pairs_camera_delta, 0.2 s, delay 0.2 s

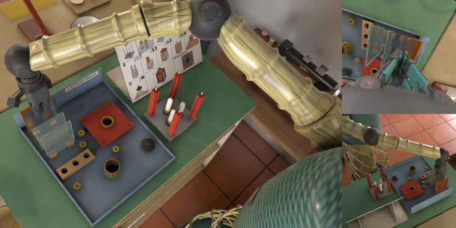R -416 -18 948, -18 51 84, -67 -69 27, 3. Base. Camera 1056, 17 -51 -85

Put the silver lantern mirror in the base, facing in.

position x=+8 y=-18 z=-28 grip=-3 | base forward=+0 left=+0 turn_left=+0.0
